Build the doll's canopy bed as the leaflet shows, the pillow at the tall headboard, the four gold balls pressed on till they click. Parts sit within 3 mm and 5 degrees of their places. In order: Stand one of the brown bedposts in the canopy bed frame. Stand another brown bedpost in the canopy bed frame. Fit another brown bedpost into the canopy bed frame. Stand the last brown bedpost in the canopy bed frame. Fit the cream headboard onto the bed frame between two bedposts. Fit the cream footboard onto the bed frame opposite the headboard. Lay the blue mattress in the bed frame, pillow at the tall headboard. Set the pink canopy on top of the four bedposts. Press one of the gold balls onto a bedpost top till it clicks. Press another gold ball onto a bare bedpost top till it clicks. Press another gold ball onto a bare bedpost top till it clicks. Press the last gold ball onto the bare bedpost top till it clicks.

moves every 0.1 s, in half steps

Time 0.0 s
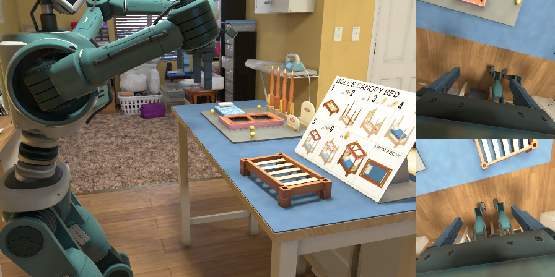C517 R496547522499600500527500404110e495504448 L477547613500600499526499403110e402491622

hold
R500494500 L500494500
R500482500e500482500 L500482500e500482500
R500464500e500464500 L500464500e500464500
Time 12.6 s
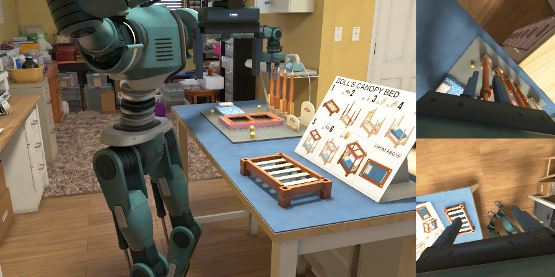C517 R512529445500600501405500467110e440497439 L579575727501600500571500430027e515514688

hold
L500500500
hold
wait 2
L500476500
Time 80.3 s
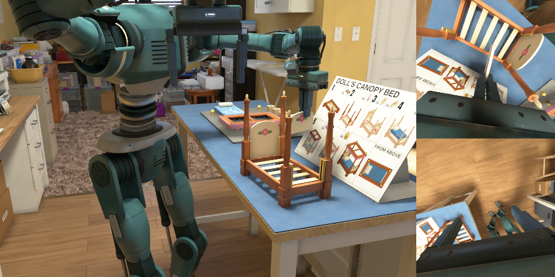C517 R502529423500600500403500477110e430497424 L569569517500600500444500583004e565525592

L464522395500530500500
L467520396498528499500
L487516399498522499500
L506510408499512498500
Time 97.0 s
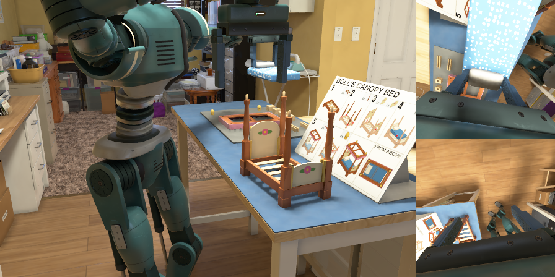C517 R521529419500600500407500463110e449496410 L550542593500600501406500467071e524519655

L515500460e540504473
L517500459498498499500e539500469
L526500434e559498449
L532500409e575498427
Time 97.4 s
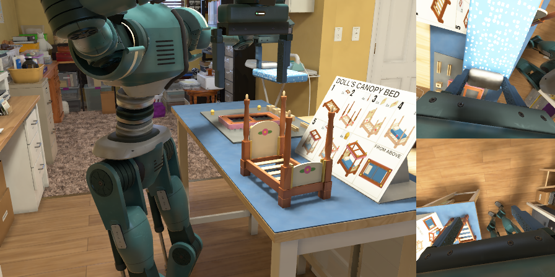C517 R521529420500600500407500463110e449496410 L554542582500600501406500466071e535519647

L534500395e576488417
L526500393498498499500e566476416
Re502504501 L507498394e554462421
L491498394e543452424
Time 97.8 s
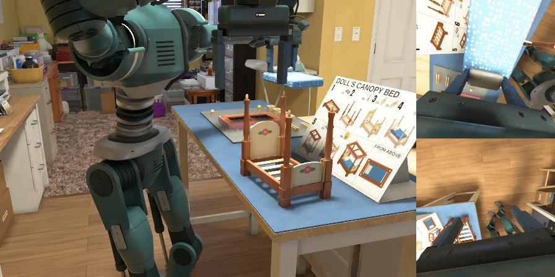C517 R521530419500600501407500463110e449497410 L559542560500600501406500465071e549515628

Re500502500 L476498394498498499500e537442423
L468498394e530452419
L464498395e523456411
L464496395498498499500e519458406
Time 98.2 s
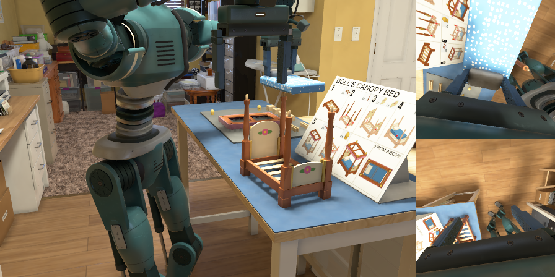C517 R521529419500600501407500463110e450497410 L553542537500600501406500465071e556504610

L465498398e513470402
L469500407e507484409
L480500443
hold
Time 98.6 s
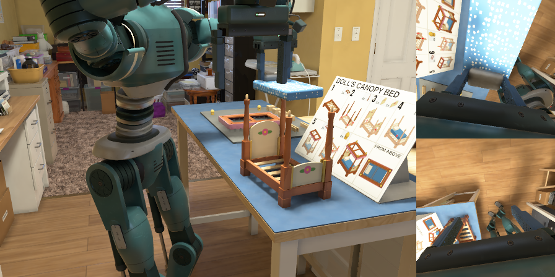C517 R521530419500600501407500463110e450497410 L546542519500600502407501464071e558499592

L500498500
L501500502
hold
Le494470509
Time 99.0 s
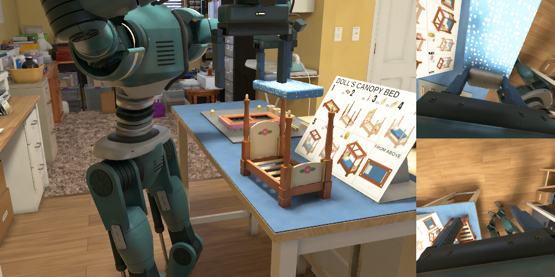C517 R521529419500600501407500463110e450497410 L546541519500600501407500464071e558499592

Le485442509
Le481434509
Le478436507
Le474436504
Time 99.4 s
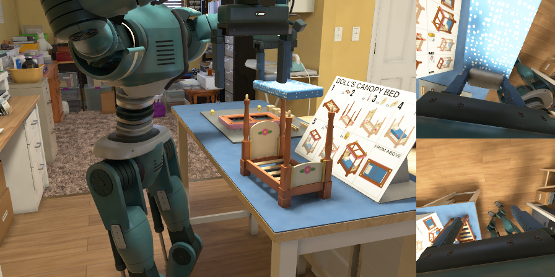C517 R521529419500600501407500463110e450497410 L546542519500600501407500464071e554487594

Le471438501
Le469440498
Le474452495
hold
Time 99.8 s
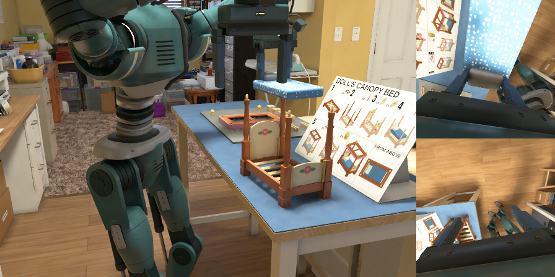C517 R521529419500600501407500463110e450497410 L546541519500600501407500464071e548475593

hold
L502502501
L504520501
L504544501498500501500
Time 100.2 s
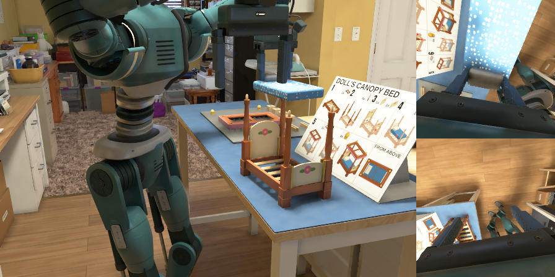C517 R521529419500600501407500463110e450497410 L547543519500600501407500464071e548475593

L502572501e514524493
L502590501e516530486
L498600501e518538480
L498602499e518540478
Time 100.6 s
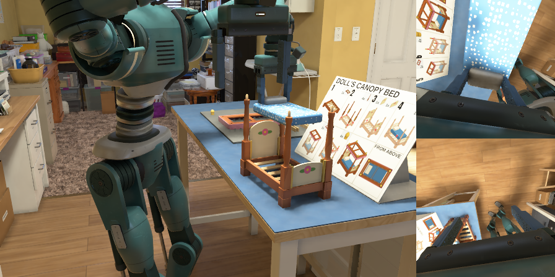C517 R521530419500600501407500463110e450497410 L547561519499600500407499463071e552481590

L500600500
L500598500
L500598500
L500592500
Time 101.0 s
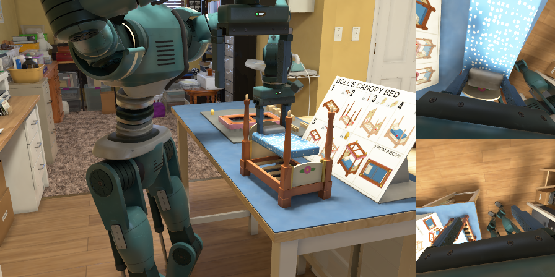C517 R521529419500600501407500463110e450497410 L547583519499600500407499463071e556492585

L499558502e507528483
L500520500
hold
hold
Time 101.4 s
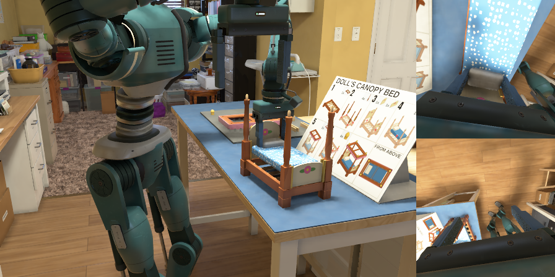C517 R521529419500600501407500463110e450497410 L547590519499600500407499463071e556496583

hold
hold
L500512500
L500524500
L500528500
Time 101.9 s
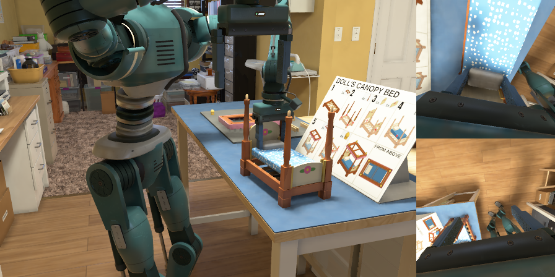C517 R521529419500600501407500463110e450497410 L547593519499600500407499463071e557497582

L502524501
L500522500
L500520500
L500512500
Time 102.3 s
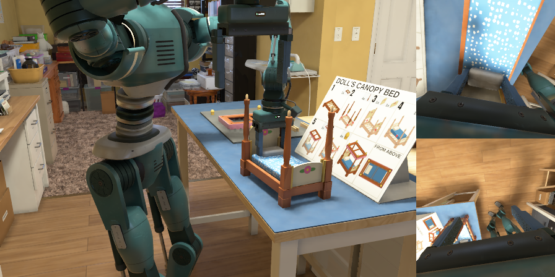C517 R521529419500600501407500463110e450497410 L547598519499600500407499463071e557500581

L500504500
hold
hold
L500502500500500500515
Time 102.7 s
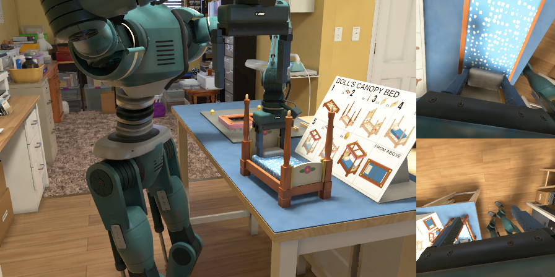C517 R521529419500600501407500463110e450497410 L547598519500600500407500463072e557500581

L500496500
L500464500
L500426500e491454518
L501408498e488444524
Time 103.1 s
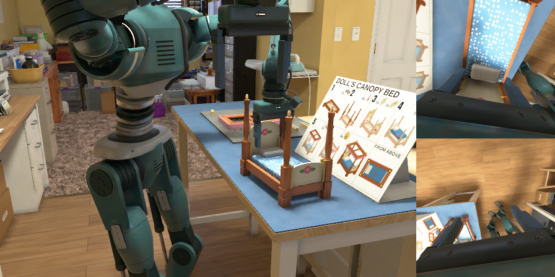C517 R521529419500600501407500463110e450497410 L547588519500600500407500463086e557496583

L498408499e487450526
L500410500e486454523
L500408500e484456521
L500402500e482456522
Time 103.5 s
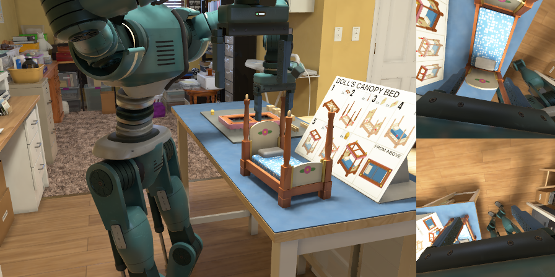C517 R521529419500600501407500463110e450497410 L547568519500600500407500463086e553485588

L500394500500500500460e479456524
L500392506500502500460e478458527
L501400519502502501461e478462536
L500444554502502501500e484480560
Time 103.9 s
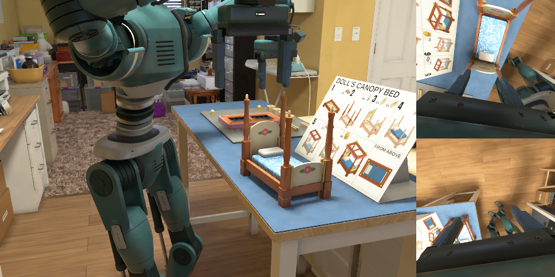C517 R521529419500600501407500463110e450497410 L547546522500600500407500464061e549476594

L500490587e489502588
L499522605500502500500e489520603
L499534607499502502500e483528603
L499540605
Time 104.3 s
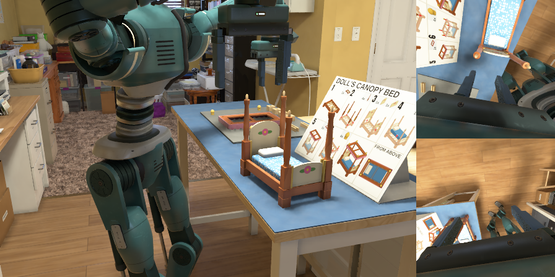C517 R521529419500600501407500463110e450497410 L547551544499600500406499466044e546479615

L500540603502502501500
L500540603
L497540605500502500500
L498538603500504500500
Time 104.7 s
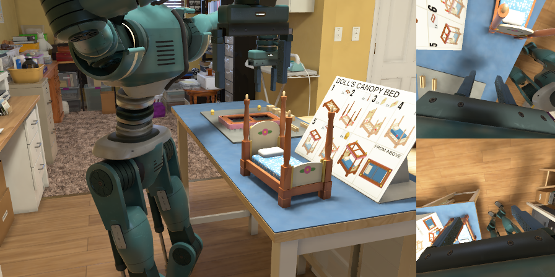C517 R521529419500600501407500463110e450497410 L547560566499600499406499467044e539491637

L497538605e434588592
L500540603e423596587
L501540606
L501540608502502499500
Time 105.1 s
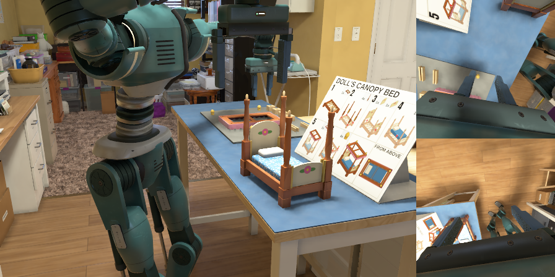C517 R521529419500600501407500463110e450497410 L547568588500600499405499468044e522510657

L499540607
L499540605502502501500e393574536
L499538605502502501500e396556524
L501538606502502501500
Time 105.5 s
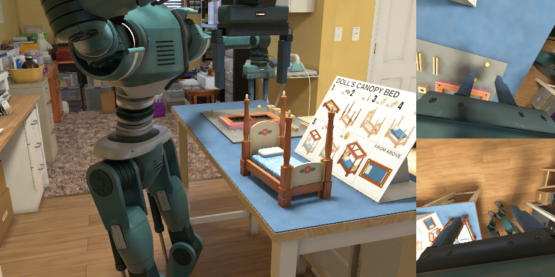C517 R521529419500600501407500463110e450497410 L547576610500600499405499470044e499525666

L501538608
L501538606502502499500
L501538606e430522498
L501540608502502501500e443520495
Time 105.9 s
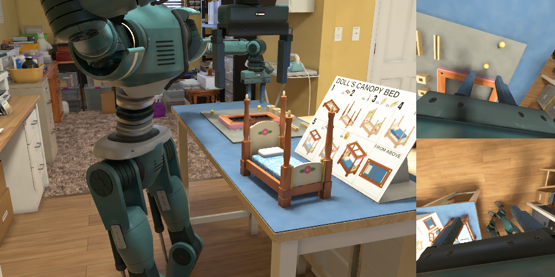C517 R521529419500600501407500463110e450497410 L547584633500600500404500471044e481530667

L501540606502502501500e458512495
L501540606502502501500e466504497
L499538605502502501500e474502497
L499538605e484502498
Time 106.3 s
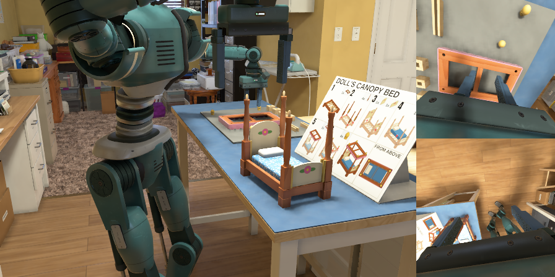C517 R521529419500600501407500463110e450497410 L547593655499600500404499473044e474532666

L499536599501502498500e492502498
L500522562e498502499
L503506521
L501500502502500501500
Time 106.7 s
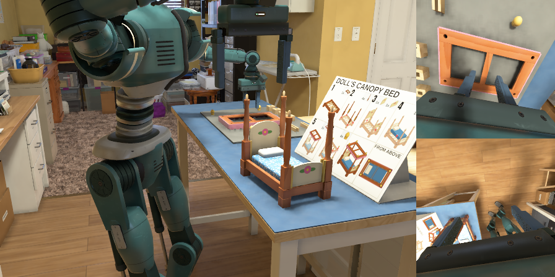C517 R521529419500600501407500463110e450497410 L547597666500600500404500474044e473533666

hold
L500504500
L500520500
L499538502
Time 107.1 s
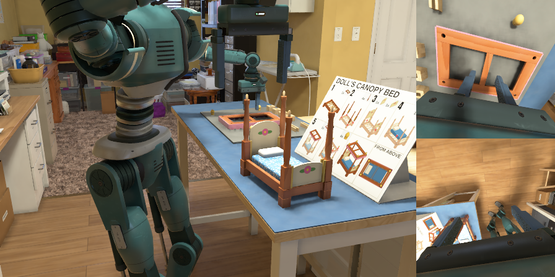C517 R521529419500600501407500463110e450497410 L547600666500600500404500473044e473532666

L499546502
L500544500e505512497
L500544500
L501542498
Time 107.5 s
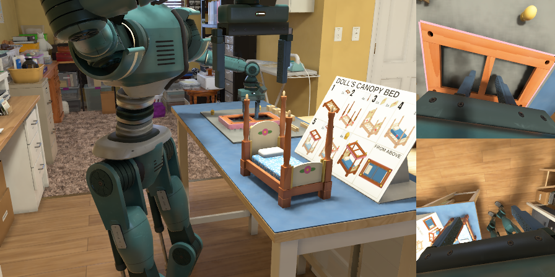C517 R521529419500600501407500463110e450497410 L547609666500600500404500473044e475534665

L500526500
hold
hold
L500500500498500499460
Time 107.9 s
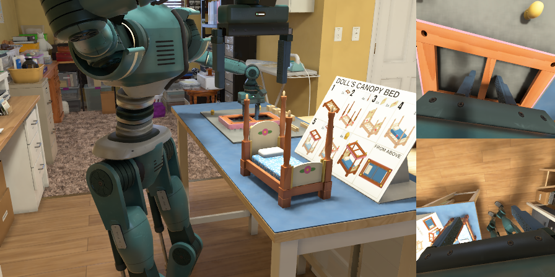C517 R521529419500600501407500463110e450497410 L547611666500600500404500473044e475534665

L500500500500500500460
L500500500500500500460
hold
hold
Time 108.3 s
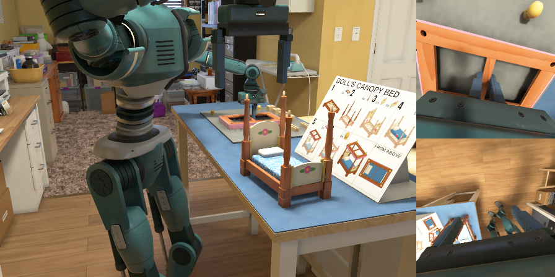C517 R521529419500600501407500463110e450497410 L547612666500600500404500473016e475534665

hold
hold
hold
L502462494500502500500
L501428482500504500500e483488502
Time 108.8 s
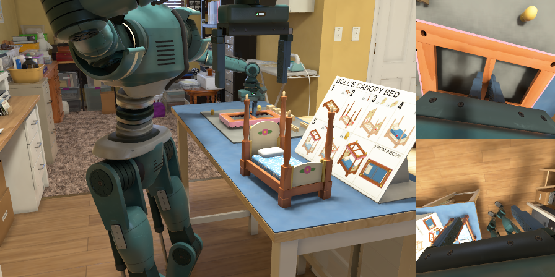C517 R521529419500600501407500463110e450497410 L548606666500600500403500474015e475534666

L501422451500512500500e487492501
L504434422500522500500e499492502
L506440408500526500500e512490503
L507440405499526502500e524492504
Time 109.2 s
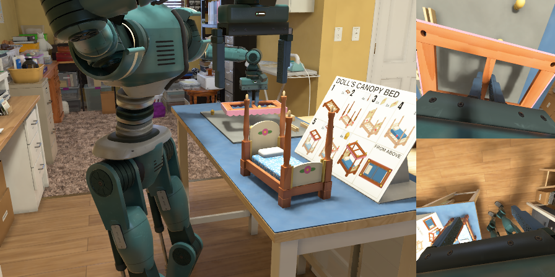C517 R521529419500600501407500463110e450497410 L548592649500600500401500490015e474532666

L505442404499526502500
L505442404500526500500
L505442404498526499500
L504440406498526501500e560486501
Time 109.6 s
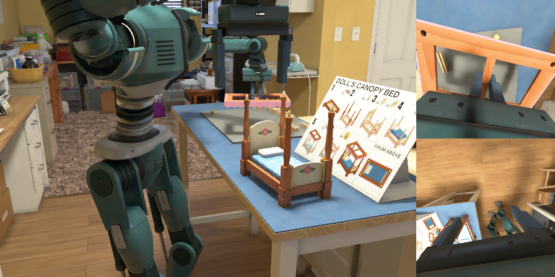C517 R521529419500600501407500463110e450497410 L548580629500600500400500509015e482528667

L506440406499526502500e570484500
L506442406500526500500e580476494
L507442405500524500500e587468490
L505442404498524499500
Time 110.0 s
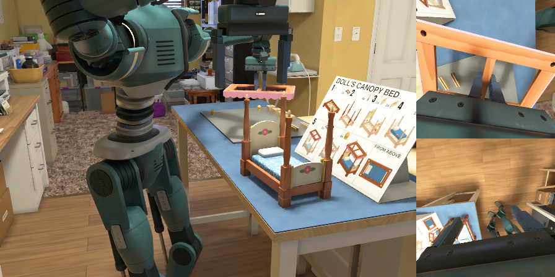C517 R521529419500600500407500463110e450497410 L549567609500600501404500527015e499524666

L505442404498526501500
L505440404498526501500
L506440406500526500500
L506442406500526500500
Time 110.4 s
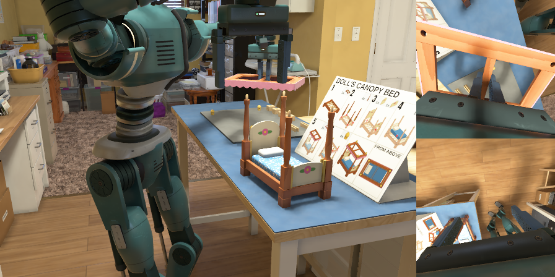C517 R521529419500600500407500463110e450497410 L550555589500600501411499545015e519512658

L507444405498526499500
L505444402498526499500e577432427
L506454400498526499500e568432421
L505466396500526500500
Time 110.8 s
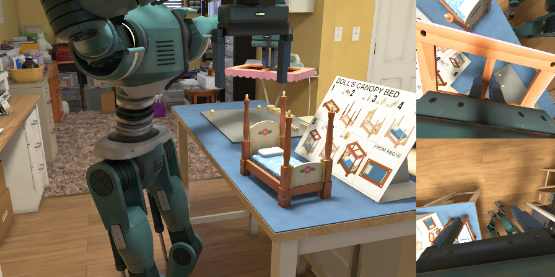C517 R521529419500600500407500463110e450497410 L551544568500600501421499562015e536497643

L506482392500526500500
L506494390498526499500
L507498388498526499500e548470397
L506500390498526499500e538474394
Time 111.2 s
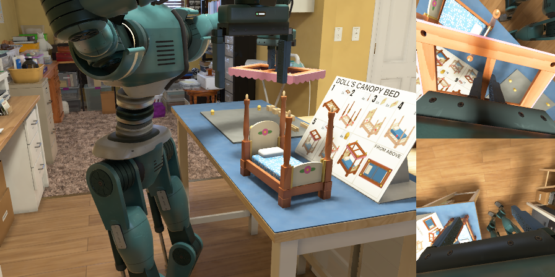C517 R521529419500600500407500463110e450497410 L551542544500600501435499576015e548489622

L506502390500526500500e532482393
L507502388500526500500e527490391
L507506388498526499500e518496391
L508514390498526499500
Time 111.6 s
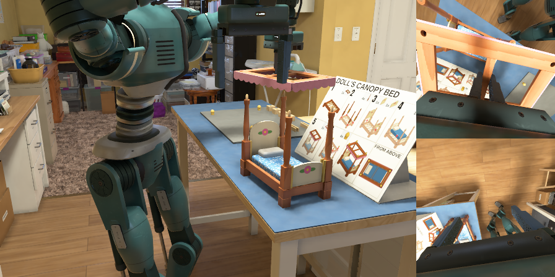C517 R521529419500600500407500463110e450497410 L552543520500600502451499587015e553486598

L508522392498526499500
L508526401498524499500
L506518437499516498500
hold
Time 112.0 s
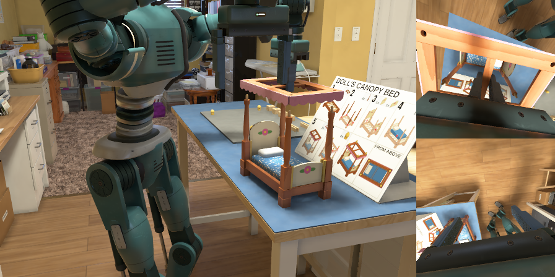C517 R521530419500600501407500463110e450497410 L553547504500600502463498593015e554489578

L504500501
hold
L501504502
L499512504
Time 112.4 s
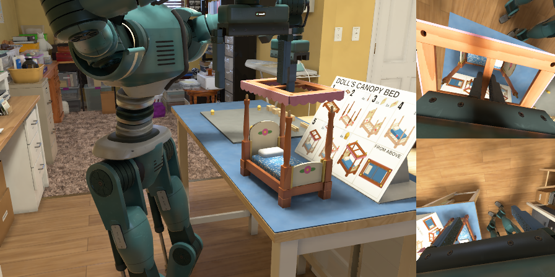C517 R521529419500600501407500463110e450497410 L553548504501600501463499593015e554490579

L498522506e501502504
L498524506
L499522502
L500522500
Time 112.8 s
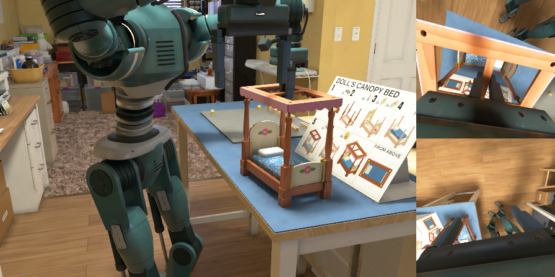C517 R521529419500600501407500463110e450497410 L553553505500600501463499593015e555491579

L500522500
L500522500
L500522500
hold
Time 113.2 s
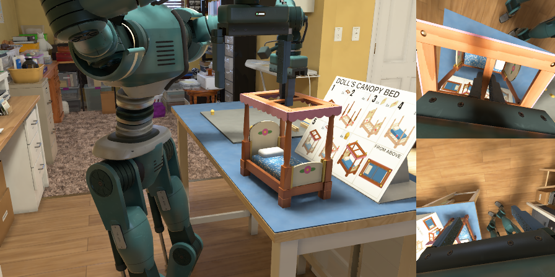C517 R521529419500600501407500463110e450497410 L553557505500600501463499593015e555493579

L500504500
hold
hold
L500504500
L500510500
